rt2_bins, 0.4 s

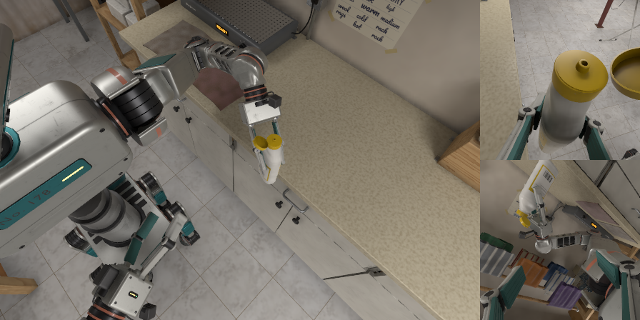R 356 152 277, -39 91 -12, -62 -35 -70, 110. L 394 472 169, 70 -32 -64, -41 -91 0, 44. Camera 565 161 851, -31 32 -89, 70 71 2

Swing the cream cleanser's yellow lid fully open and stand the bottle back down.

0 128 128 128 128 128 128 60 130 195 124 128 128 188 213
